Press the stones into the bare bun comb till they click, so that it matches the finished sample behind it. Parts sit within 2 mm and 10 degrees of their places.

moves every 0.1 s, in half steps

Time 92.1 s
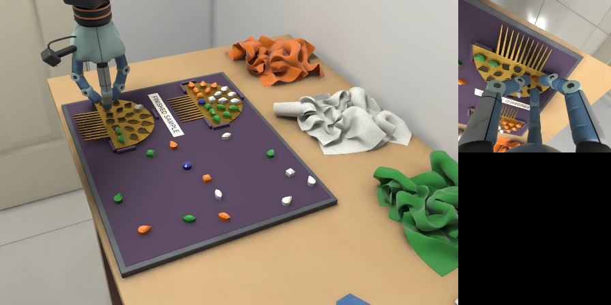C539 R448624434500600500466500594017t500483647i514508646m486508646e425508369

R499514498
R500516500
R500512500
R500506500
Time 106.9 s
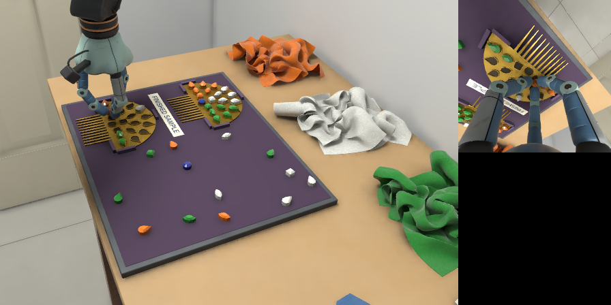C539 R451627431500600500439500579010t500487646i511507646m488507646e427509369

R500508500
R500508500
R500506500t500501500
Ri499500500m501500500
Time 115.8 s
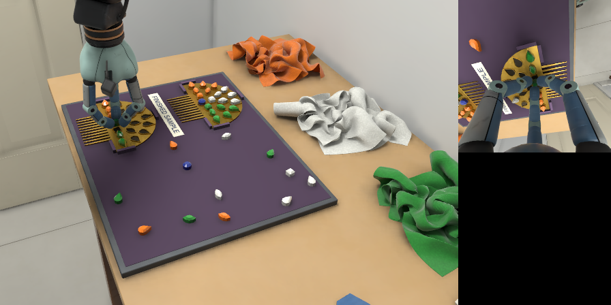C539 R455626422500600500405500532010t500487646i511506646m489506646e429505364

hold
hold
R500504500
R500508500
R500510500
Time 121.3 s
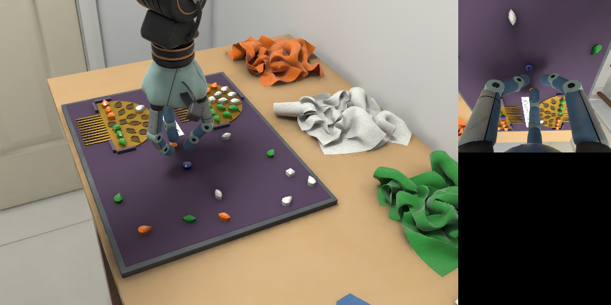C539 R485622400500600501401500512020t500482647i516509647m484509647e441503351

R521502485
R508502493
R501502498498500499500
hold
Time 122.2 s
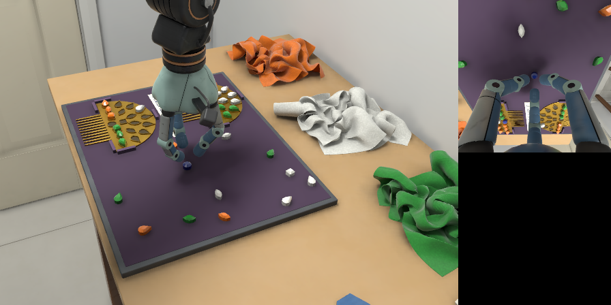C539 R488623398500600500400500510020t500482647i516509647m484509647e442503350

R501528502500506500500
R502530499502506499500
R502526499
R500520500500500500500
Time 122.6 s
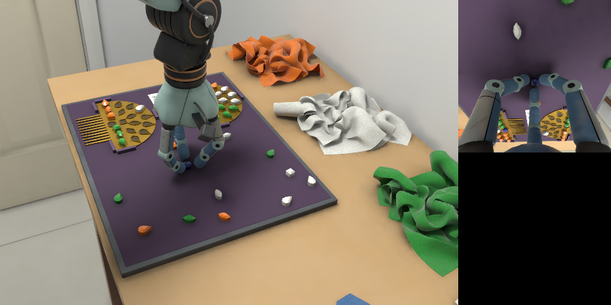C539 R488628398500600500401500514020t500482647i516509647m484509647e444506352

R500512500
hold
hold
Rt500505500i495497500m505497500
hold
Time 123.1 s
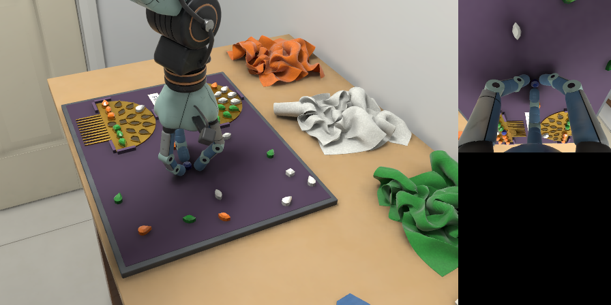C539 R488630398500600500401500513019t500483647i515509647m485509647e445507352

Rt500505500i495497500m505497500
Rt500505500i494497500m506497500
Rt500501500i498499499m502499499
Rt500502498i496498497m504498497
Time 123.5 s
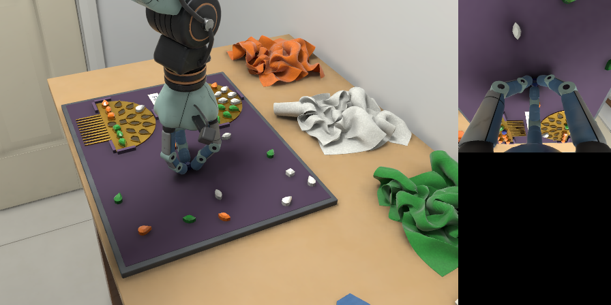C539 R488630398500600500401500513010t500487648i512506648m488506648e445507352

hold
hold
hold
hold
R500494500
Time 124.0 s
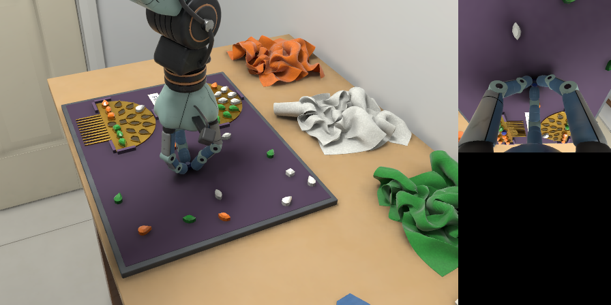C539 R488630398500600500401500513010t500487646i511506647m489506647e445507352

R498486501
R497478503500498500500
R494472506500496500500
R483470514500492500500
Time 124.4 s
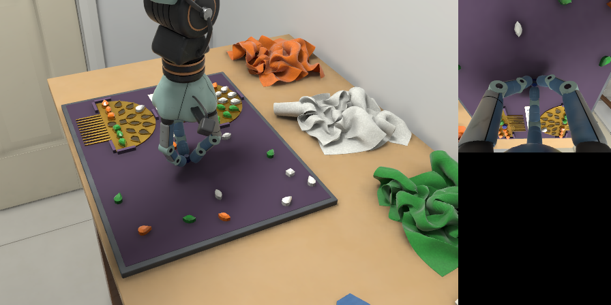C539 R487626399500600500401500512010t500487646i511506647m489506647e443505351

R471474521500486500500
R454486535500480500500
R439496546500474500500
R431500555501470502500
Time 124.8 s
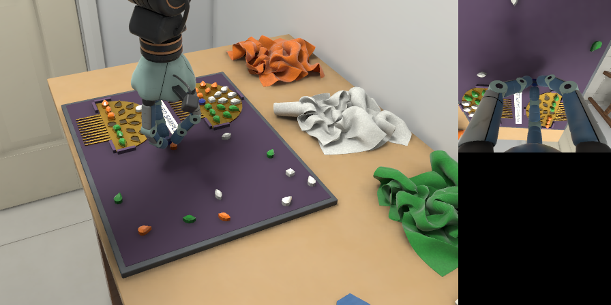C539 R478622406501600500400501497010t500487646i512506647m489506647e438502354

R428500558501468502500
R424500559500466500500
R423502557500466500500
R434510550501470502500
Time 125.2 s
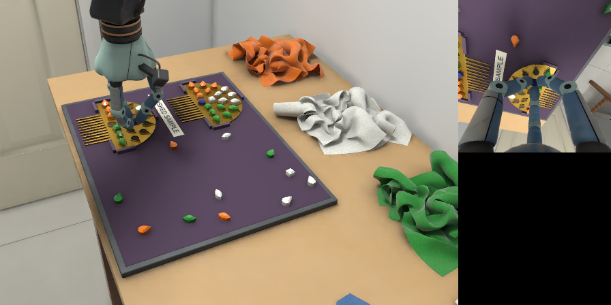C539 R461622418500600500404500472010t500487646i512506647m489506647e431503360

R446516542501476502500
R461518531500484500500
R476516518500490500500
R492508507
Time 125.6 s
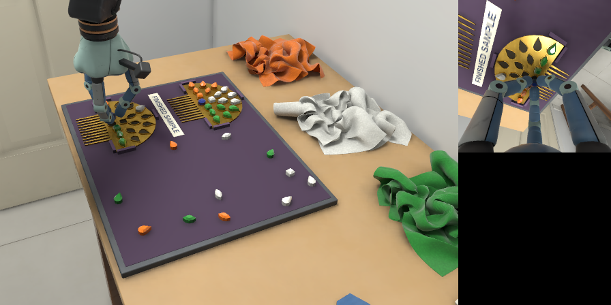C539 R452625425500600499408500460010t500487646i512506647m489506647e427506366

R498502501502498501500
hold
hold
hold
hold
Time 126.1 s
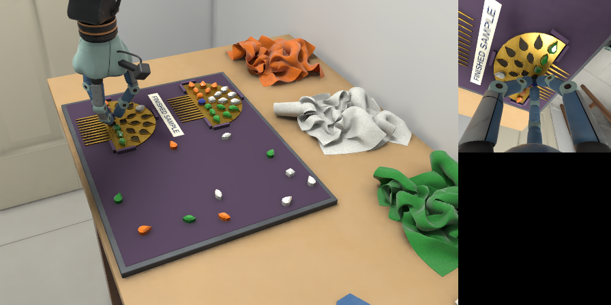C539 R452626426500600500409500458010t500487646i512506647m489506647e427505365

hold
R500506500
R501512502
R501512502
R500508500
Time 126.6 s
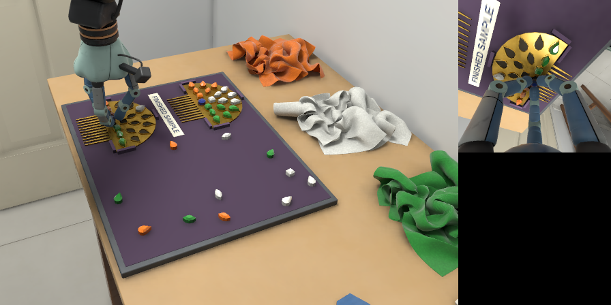C539 R452628426500600500409500458010t500487646i512506647m489506647e428507366

R500506500
R500504500499500498500i497499499m502498499
R500502500t500501500i499500500m501499500
Rt500499500i501500500m499501500
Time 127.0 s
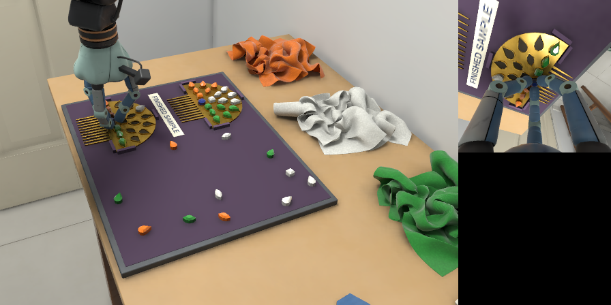C539 R452629426500600500409500458010t500487646i512506647m489506647e428507367

Rt500498500i502501500m498501500
hold
hold
hold
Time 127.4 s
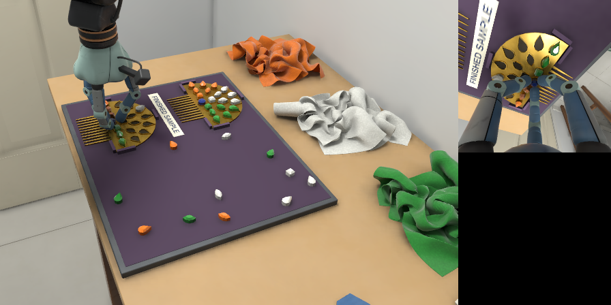C539 R452629426500600500409500458014t500485646i513507647m487507647e428507367

hold
R500492500
R500484500t500504500i496498500m504498500
R500486500
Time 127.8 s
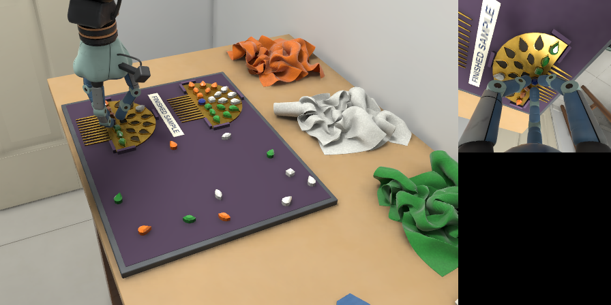C539 R452627426500600500409501458013t500485646i513507647m487507647e427506366

R500494500t500504500i495497500m505497500
Rt500504500i495497500m505497500
Rt500501500i497498499m503498499
R500502500t500501501i500500499m500500499
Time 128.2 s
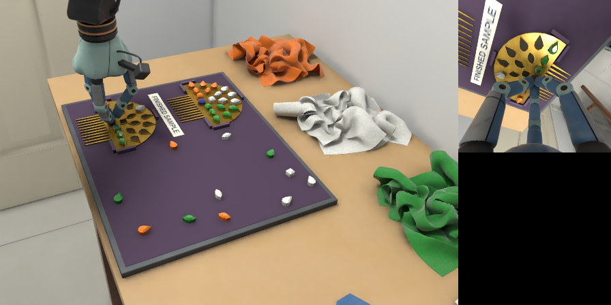C539 R452626426500600500409500458002t500490646i508504647m492504647e427506366

R500506500i501501500m499501500
R500510500
R500514500t500500499
R500514500t500500499
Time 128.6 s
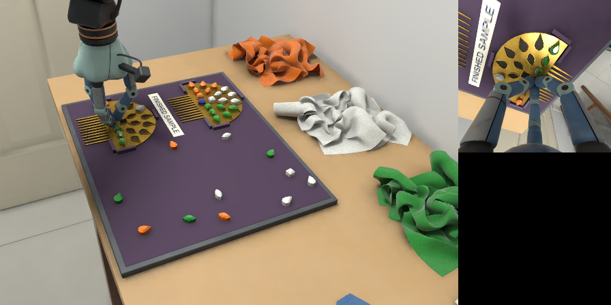C539 R452628426500600500409500458003t500491647i508505647m492505647e427507366

R499518498
R500520500
R502522499
R500526500
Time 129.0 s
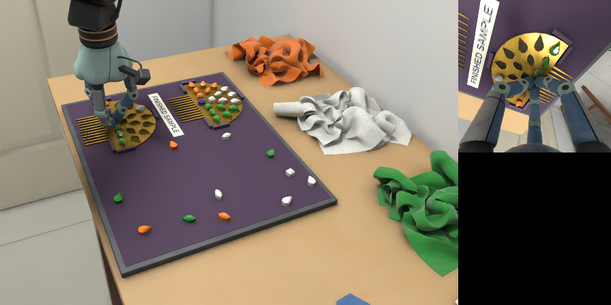C539 R452629426501600501409501458003t500491646i508505646m492505646e428507367

R500528500i501500501m499500501
Ri500499500m500499500
Rt500504498i494497497m506496497
Ri494496497
hold
R500524500
R500514500
R500502500t500503499i495497498m504497498
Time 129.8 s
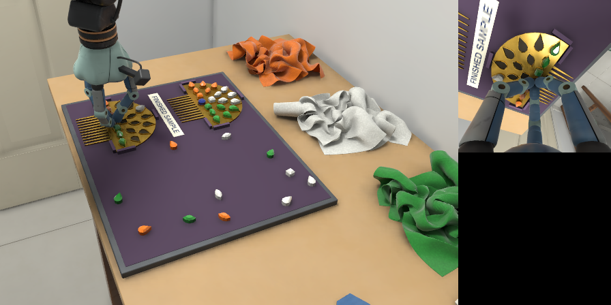C539 R452629426501600500409501458003t500491645i508505645m492505645e428507367

R500498500t500501499i498499499m502499499
R502494499t500499500i501501500m499501500
R502482499t500498500i502501500m498501500
R502472499t500499500i501501500m499500500
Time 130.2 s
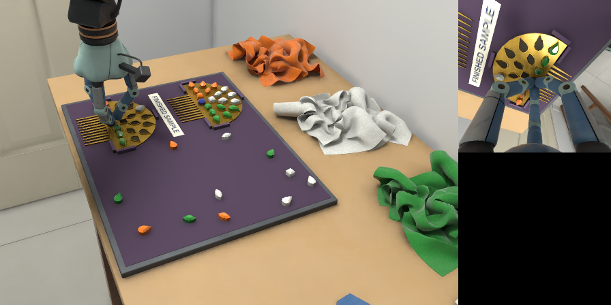C539 R452627426500600500409500458004t500490645i509505645m492505645e427506366

R514472498500504500500t500494501i505503501m494503501
R532478496500508500500t500494501i505503501m494503501
R555490494500512500500t500494501i505503501m495503501
R572498490500516500500
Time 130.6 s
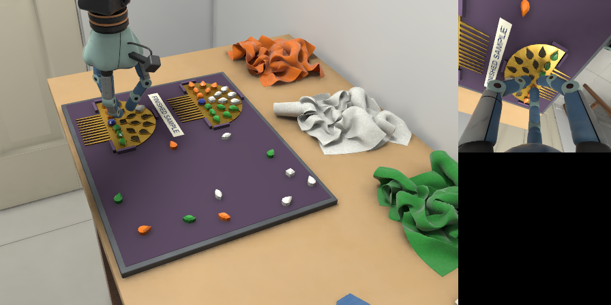C539 R457622425500600500407500462014t500484646i513508646m487507646e429505364

R584500489500518500500
R588500488500520500500t500499500i501500500m499501500
R590502487500520500500i501500500
R593502488500520500500
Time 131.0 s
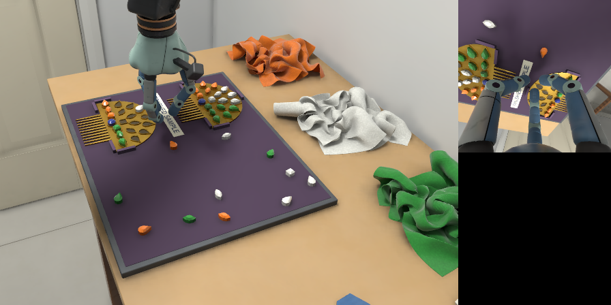C539 R478622422500600500403500478019t500482646i515509646m485509646e438511362

R593500488500520500500
R591500489499520498500
R581502490499518498500
R564504491500516500500
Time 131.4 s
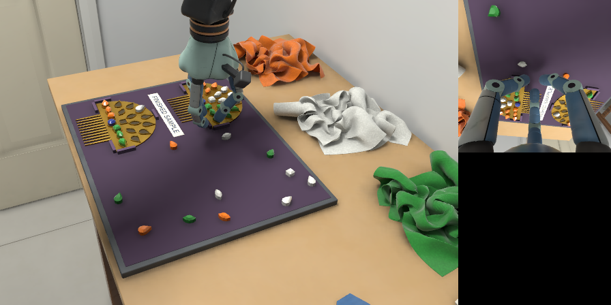C539 R497622419500600500400500492020t500482646i515509646m485509646e447519362

R544504493500510500500
R528502496499506498500
hold
R502500501
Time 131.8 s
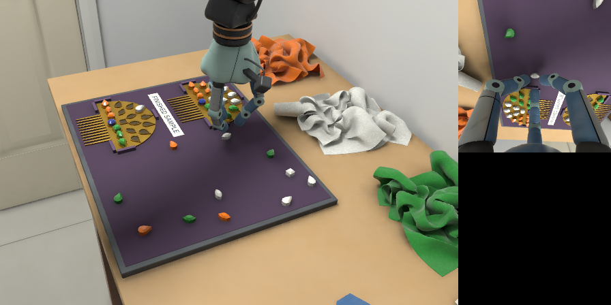C539 R504622418500600499400500498020t500482646i515509646m485509646e450524361

hold
hold
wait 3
R498516499502502499500t500502499i497499499m503498499
R498530499
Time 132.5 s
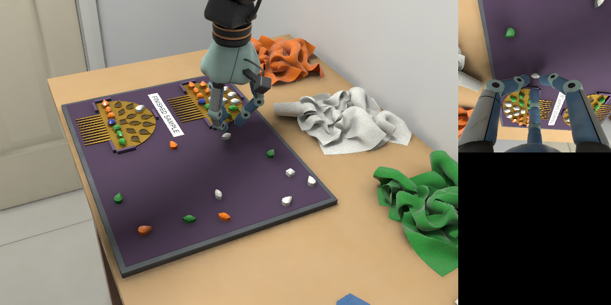C539 R504624419500600500400500498019t500482646i515509646m485509646e450524361

R499530498i498499499m502499499
R500526500
R500520500m501500500
R500512500
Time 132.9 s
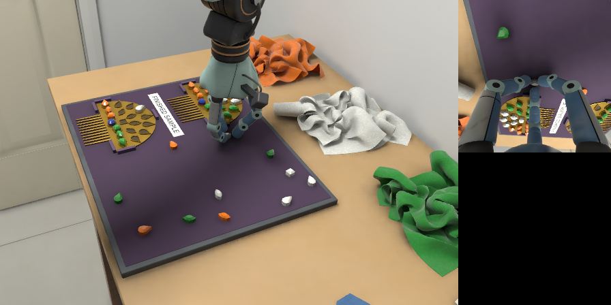C539 R504629418500600500400500499015t500484646i513508645m487507645e451527362

hold
hold
Rt500502501i498499501m502498501
hold
Rt500503501m503498501
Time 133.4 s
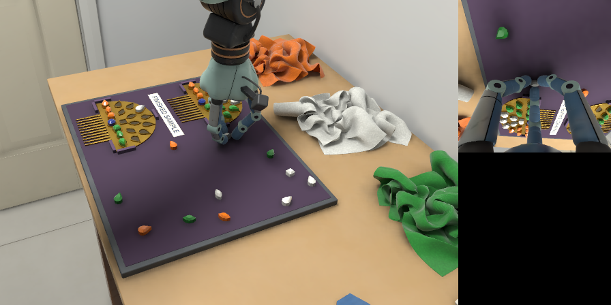C539 R504630418500600500400500499013t500485646i513507646m488507646e451527362

Rt500504500i497498500m504498500
Rt500505500i496498500m503499500
R500502500t500502499i498499499m503498498
Ri497498498m504498498
hold
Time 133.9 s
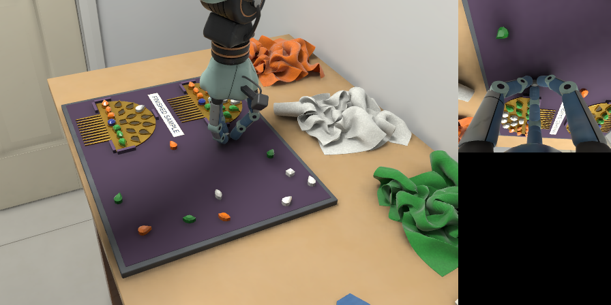C539 R504630418500600500400500499009t500487647i511507647m490506647e451527362

Ri498499498
Rm503498498
hold
R500500500
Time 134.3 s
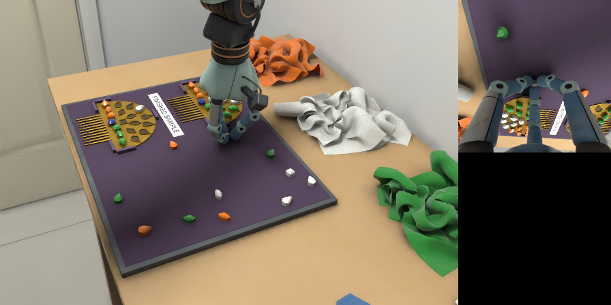C539 R504630418500600500400500499009t500487647i512506646m490506647e451527362

R500494500
R500486500
R496478501
R490472503
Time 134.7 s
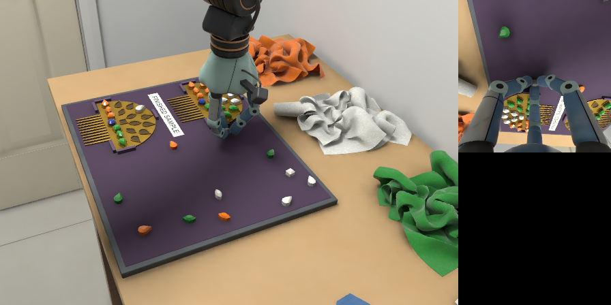C539 R503626419500600500400500499009t500487647i512506646m490506647e450525362

R479472506500498500500
R464474511500496500500
R445486517498494501500
R427494522499490502500
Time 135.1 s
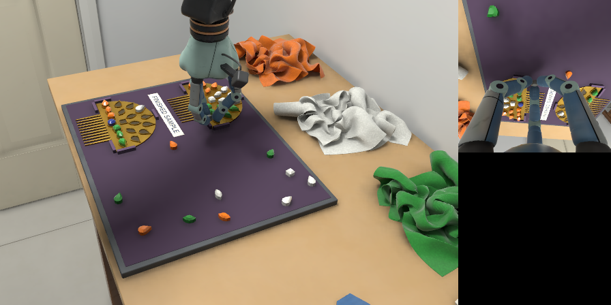C539 R496622421501600500400501496009t500487647i512506646m490506647e446519362

R414500526501488502500
R408500528500490500500
R406500529500490500500
R406502529500488500500
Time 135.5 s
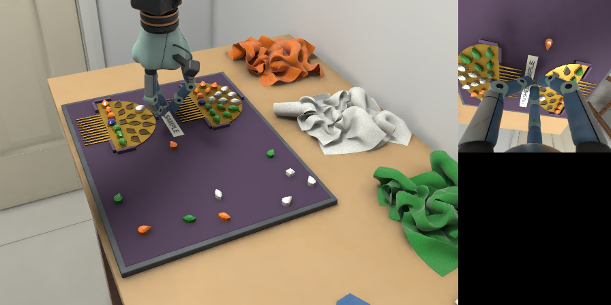C539 R476622427500600500401500488009t500487647i512506646m490506647e437513365

R418508525501490502500
R433516521499492502500
R454518514498494501500
R471516509500496500500
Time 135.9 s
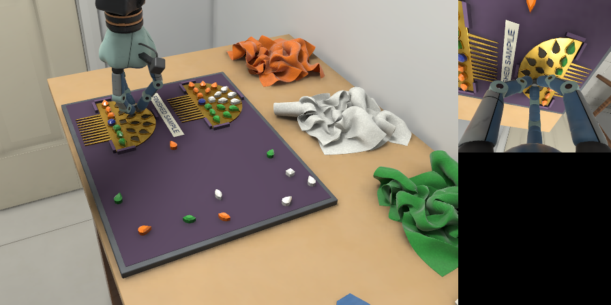C539 R461625432500600500402500481009t500487647i512506646m490506647e431511368

R487510504
hold
hold
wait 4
R500504500
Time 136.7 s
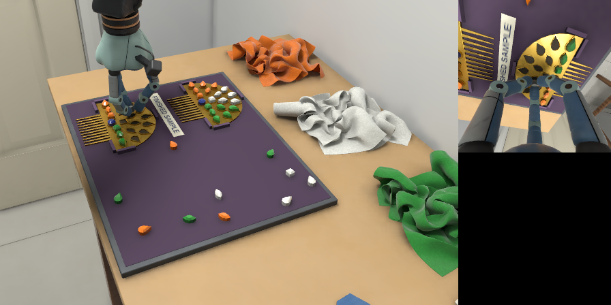C539 R460626432500600500402500480009t500487647i512506646m490506647e430512369

R500510500
R501510502
R501508502
R500508500
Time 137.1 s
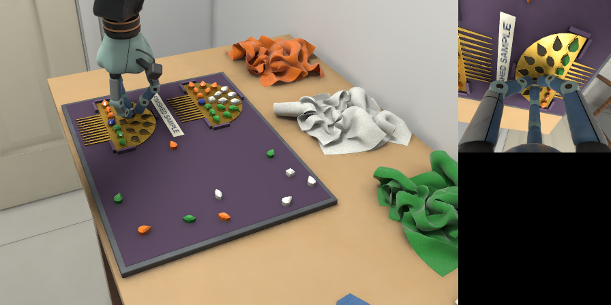C539 R460628432500600500402500480009t500487647i512506646m490506647e431513370

R499506498i498500500m502499499
Rt500501500i499500500m501500500
Rt500499500i501500500m499500500
Rt500498500i502501500m498501500
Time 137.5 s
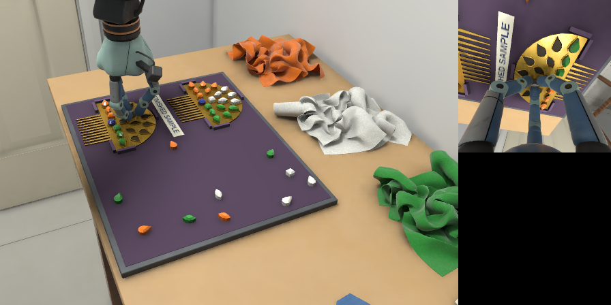C539 R460629432500600500402500480010t500487647i512507646m489506647e431513370

hold
Ri501500500
Ri499500500
hold
hold
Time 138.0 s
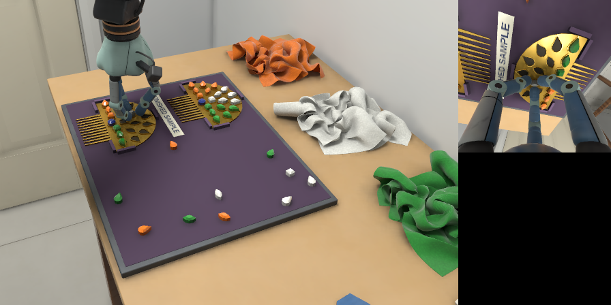C539 R460629432500600500402500480013t500485647i512507646m488507647e431513370

R500492500
R500484500t500505500i497498500m505497499
R500486500m505497500
R500492500t500505500i497498500
